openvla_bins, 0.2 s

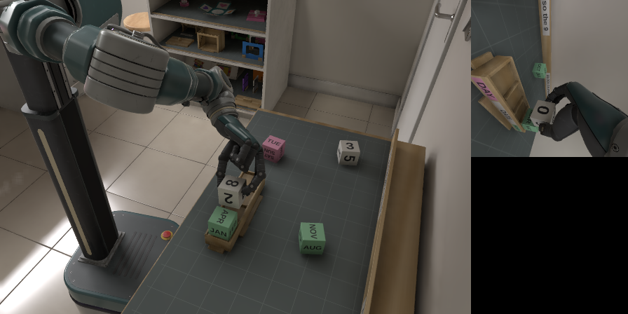R 1 57 777, -25 95 -19, 92 18 -34, 39, tips 14 17 124, 24 71 125, 6 71 125, -11 43 56, -22 42 51. Base. Camera 658, 1 -76 -66

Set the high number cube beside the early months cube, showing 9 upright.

128 139 137 127 128 128 64 129 127 128 128 128 128 128 128 128 128 128 128 128 128 128 128 128 128
